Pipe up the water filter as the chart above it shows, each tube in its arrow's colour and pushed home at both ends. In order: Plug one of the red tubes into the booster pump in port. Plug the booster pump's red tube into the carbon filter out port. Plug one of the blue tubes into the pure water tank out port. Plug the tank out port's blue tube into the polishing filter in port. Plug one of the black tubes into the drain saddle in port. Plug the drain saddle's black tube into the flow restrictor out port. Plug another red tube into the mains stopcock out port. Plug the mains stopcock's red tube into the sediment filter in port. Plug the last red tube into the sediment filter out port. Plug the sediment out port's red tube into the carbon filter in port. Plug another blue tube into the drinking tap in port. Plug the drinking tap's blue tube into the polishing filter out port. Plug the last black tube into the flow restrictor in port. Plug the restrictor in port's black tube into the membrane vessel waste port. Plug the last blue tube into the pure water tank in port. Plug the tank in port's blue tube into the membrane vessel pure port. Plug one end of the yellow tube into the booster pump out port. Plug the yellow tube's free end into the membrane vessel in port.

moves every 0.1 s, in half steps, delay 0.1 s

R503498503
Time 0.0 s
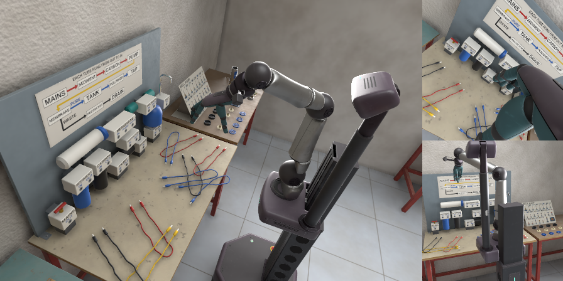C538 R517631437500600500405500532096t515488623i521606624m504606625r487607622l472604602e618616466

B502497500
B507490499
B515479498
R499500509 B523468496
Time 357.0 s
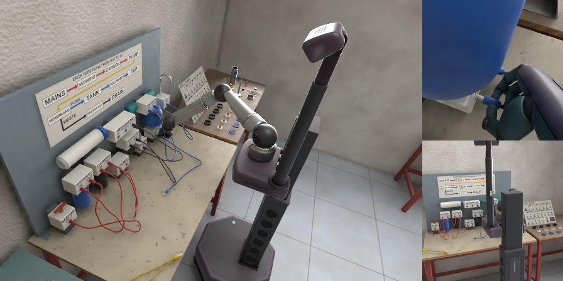C538 R454779595452587494535526590000t519537605i518559608m507545562r490543556l478542551e540673572

R484494503
R479494503
R477492504
R477494502
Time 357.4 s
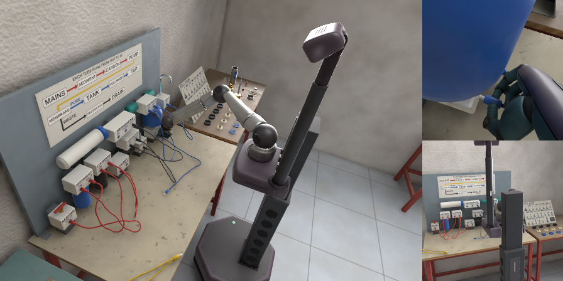C538 R453779595452588494537526589000t518538604i518560607m507545562r490543556l478542551e539674572

R476492504
R474492505
R476492506
R478492505
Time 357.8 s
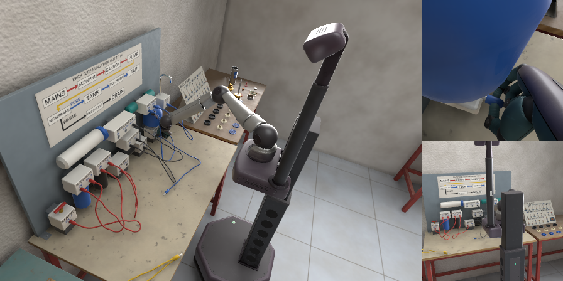C538 R451779595453588495538526589000t516539603i518561607m507545562r490543556l478542551e538675571

hold
R486494502
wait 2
R492496501t506523484i507469478m500500501r500500501
R498498501t504512493i504480489m500499505r500500503l501498502
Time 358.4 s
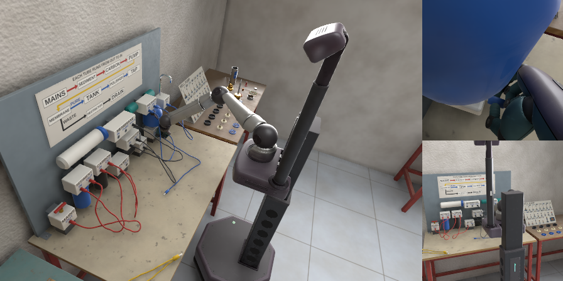C538 R451779596452588495538526589000t515540603i518561607m507545563r490543556l478542551e537675571

R500498500t503497502i501496499m499498510r500498508l501499505
R503498497500500500500t502491504i500503501m499499508r500498505l501498505
R513498494501504502500t502491504m500501505r500499503
R525500491502510504500t501492502i499503500m500501504r500500502
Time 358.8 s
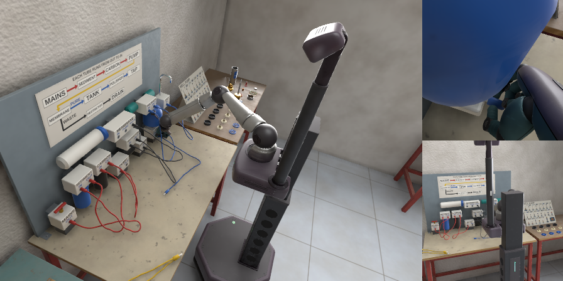C538 R451779596452587495538526589006t518532606i518564608m506544571r490541562l479540556e538674571

R542500490t500497500m500500504l500500502
R548500489501508502500t500500499r500500502
R538498492i500499500r500500502
R524500494l500500502
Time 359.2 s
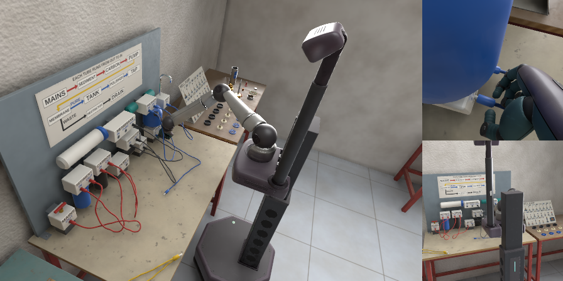C538 R457779594450587498542526587009t518530606i517565608m506544575r490541564l478540558e540671572

hold
Rr500499501
hold
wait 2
Rt500505501i501495500
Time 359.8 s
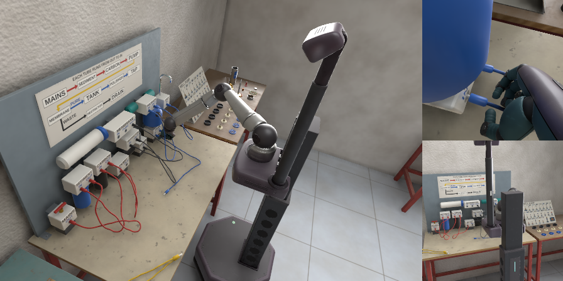C538 R458779594451587498542526587009t518530606i518564608m506544575r490540566l478540559e541671573

R502498499500498500500
Rt500504500i501495500
Ri501494500
R502498499500498500500t499501500i500495500
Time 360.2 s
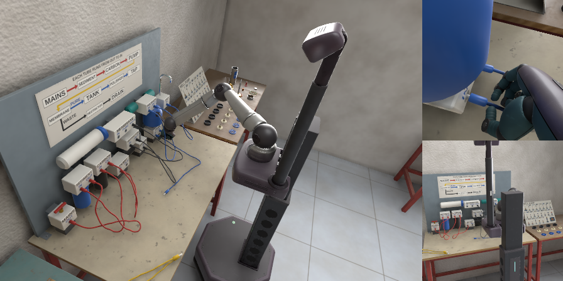C538 R458779594451587497541526587001t518535607i519558608m506544575r490540566l478540559e541671573

Rt500501500i500494500
R500498500502500499500t500503500i500495499
R498498501502502499500t500503500i501495499
R492496501t500504499i501494498
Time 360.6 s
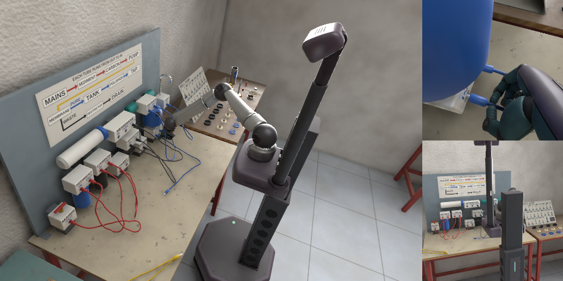C538 R458779594451587498541525588000t517536607i519554609m506544575r490540566l478540559e541671573

R486496504500502500500
R482496504t501507496i501493495m500500499
R477496504t503520487i504481485m500500497r500500498l501500498
R475494503t506530476i508473474r500500497
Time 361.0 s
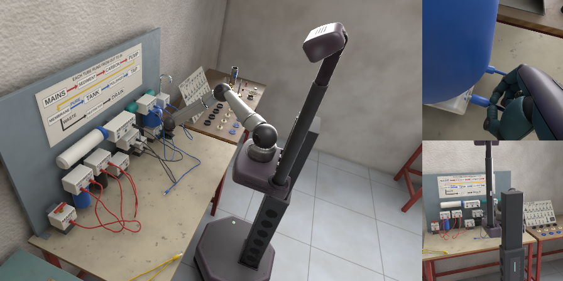C538 R457779594452587498542525587000t517537606i519553608m506544573r490540565l478540559e540672572

R471492504t506532473i508471471m500500497l501500497
Rm500500497r500500497
Rm500500497r500500497l500500498
Rt506528475i508469473m500500497l500500498
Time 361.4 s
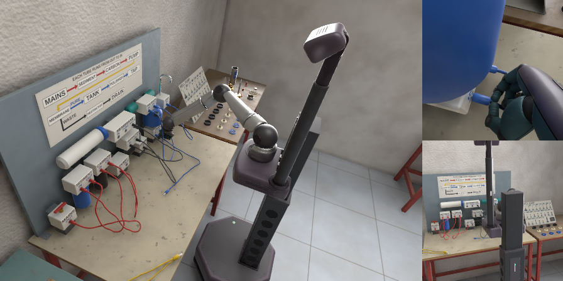C538 R456779595452587498542525587000t516542605i519556607m506544570r490540562l479540556e539673571

Rm500500497r500500497l500500498
Rm500500497l500501498
Rm500500497r500501497l500501498
Rm500500497l500501498
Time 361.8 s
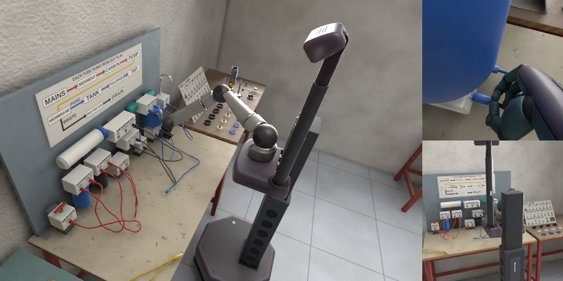C538 R455779594451587498543525587000t516542605i519557607m506544566r490540559l479540553e539673571

Rm500500497l500501498
Rm500501498
R492494501t505520483i506474481m500500501r499500501l500500501
R502496499500500500500t503504496i502491495m500500506r499500504l501499504
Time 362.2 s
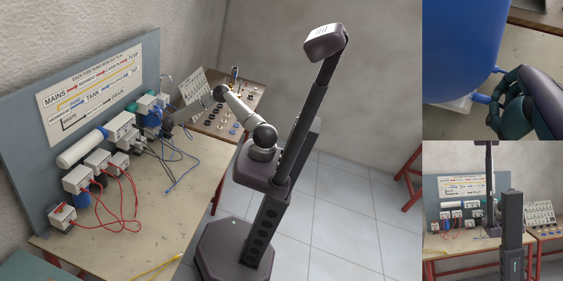C538 R456779595451587498543525587000t516542605i519557607m506544563r490541557l478541552e539673571

R510490498t501489502i499507500m500499509r499502506l501498506
R517480494t501485503i499511501m500500508r500499507l500498505e517480508
R529464482501502502500t501484504i498513501m500500505l500499504e522468510
R543450465502506504500t500491501i499507501
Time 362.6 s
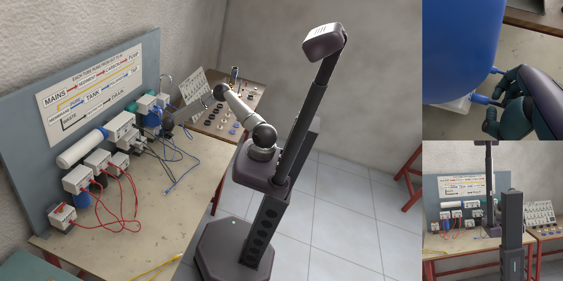C538 R457777594451587498543525587011t518528607i518566608m506544573r490540565l478539558e540670572

R562432439503512507500t500499499i500501500m500500502r500500501
R578416419505514511500m500500501
R592406403505516511500
R603404397504512509500e549394487
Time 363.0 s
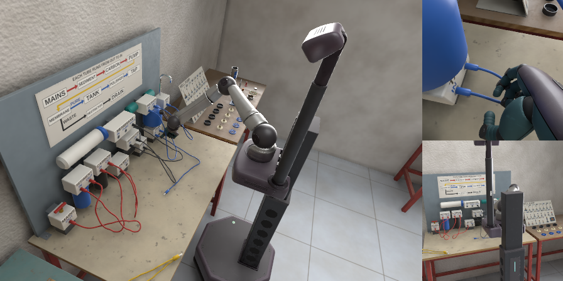C538 R467766584447585503547526584013t518527607i518567608m506544574r490540566l479539559e546657572

R608404394504508505500e552398483
R611406395
R609410392504498498500
R604414385505494498500
